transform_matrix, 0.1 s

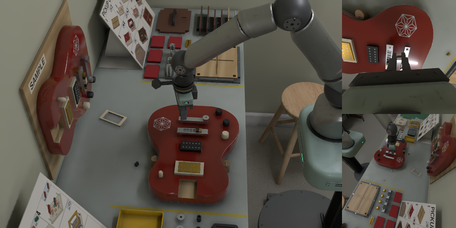R 543 14 121, 0 0 -100, 24 -97 0, 13. Base. Camera 461 1102 1207, 8 -70 -70, -100 -9 -2
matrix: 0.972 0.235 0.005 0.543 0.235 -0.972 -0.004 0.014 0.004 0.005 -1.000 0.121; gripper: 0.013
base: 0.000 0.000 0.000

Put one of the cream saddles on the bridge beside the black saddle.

matrix: 0.999 0.045 -0.004 0.515 0.045 -0.999 0.002 0.040 -0.004 -0.002 -1.000 0.117; gripper: 0.000
